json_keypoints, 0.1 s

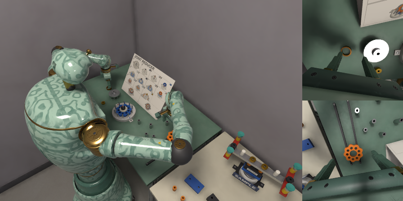R 446 -251 163, 0 0 -100, 0 100 0, 110. L 382 390 69, 0 0 -100, -36 -93 0, 60. Base. Camera -18 -697 1002, 42 57 -71, 80 -59 0
{"right": {"points": [446.3, -251.4, 282.6, 446.2, -316.3, 162.6, 446.2, -186.3, 162.7]}, "left": {"points": [382.1, 390.1, 188.7, 367.1, 353.1, 68.7, 396.0, 427.6, 68.7]}, "base": [0.0, 0.0, 0.000]}

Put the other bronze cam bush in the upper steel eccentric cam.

{"right": {"points": [446.3, -251.4, 282.6, 446.2, -316.4, 162.6, 446.2, -186.4, 162.6]}, "left": {"points": [384.7, 414.7, 181.4, 368.6, 379.1, 61.1, 401.2, 452.0, 61.7]}, "base": [0.0, -0.1, 0.000]}
